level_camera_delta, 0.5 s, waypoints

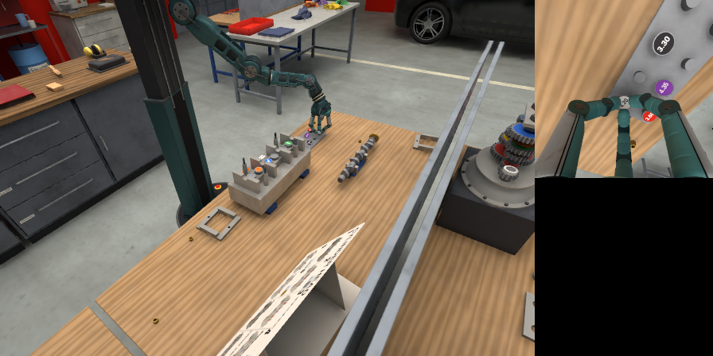R 212 764 1246, 0 100 0, -81 0 59, 13, tips 0 -14 150, 15 9 151, -11 7 150. Base. Camera 799, -4 65 76, 100 6 0

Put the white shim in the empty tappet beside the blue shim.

R500493500500500500487t500505498i490495495m507496496 B500500500
